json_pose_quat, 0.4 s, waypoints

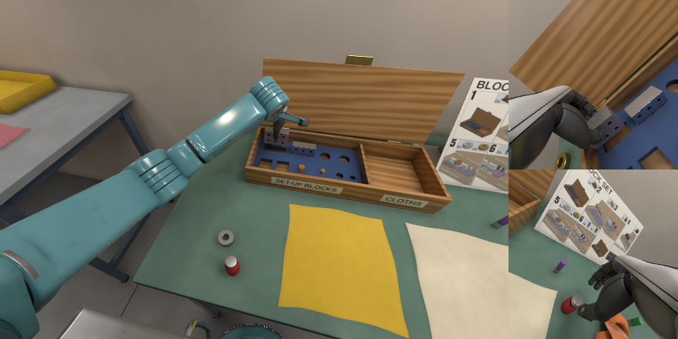R 430 -604 100, 8 -4 -100, 90 -43 9, 42, tips 15 19 125, 21 75 126, 4 75 125. L 672 54 99, 12 0 -99, -99 1 -12, 20, tips 15 -29 124, 21 -64 125, 5 -65 125. Base. Head 12 48. Camera 148 17 495, 66 14 -74, 21 -98 0
{"right": {"position": [0.430, -0.604, 0.100], "rotation": [0.037, 0.844, 0.535, 0.023], "gripper": 0.042, "thumb": [0.015, 0.019, 0.125], "index": [0.021, 0.075, 0.126], "middle": [0.004, 0.075, 0.125]}, "left": {"position": [0.672, 0.054, 0.099], "rotation": [0.043, -0.702, 0.709, -0.045], "gripper": 0.020, "thumb": [0.015, -0.029, 0.124], "index": [0.021, -0.064, 0.125], "middle": [0.005, -0.065, 0.125]}, "base": [0.000, 0.000, 0.000], "head": [0.211, 0.836]}

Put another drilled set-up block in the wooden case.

{"right": {"position": [0.429, -0.605, 0.100], "rotation": [0.037, 0.844, 0.535, 0.024]}, "left": {"position": [0.670, 0.054, 0.079], "rotation": [0.044, -0.701, 0.710, -0.046], "gripper": 0.005, "thumb": [0.018, -0.054, 0.115], "index": [0.020, -0.047, 0.119], "middle": [0.005, -0.056, 0.121]}}
